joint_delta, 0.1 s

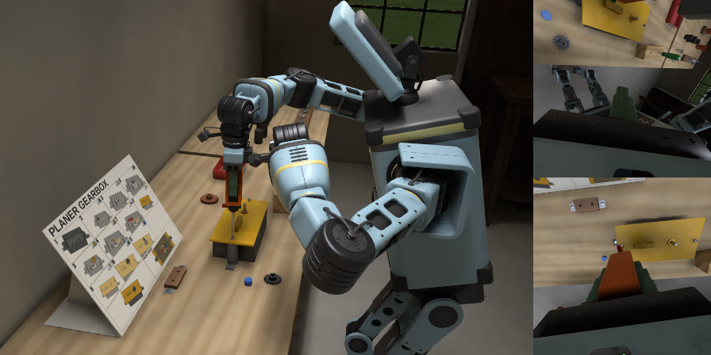R joints 123 -8 -96 65 -72 89 -115, 471 109 242, 1 1 -100, 13 -99 -1, 42. L joints 105 65 -67 136 117 -67 71, 315 135 292, 0 -64 -77, -2 -77 64, 0. Torso joints 476. Base. Camera 231 1200 815, 13 -89 -44, -99 -16 4

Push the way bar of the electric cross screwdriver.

R495501495506495493504490 L501500501498501499499500 B500500500
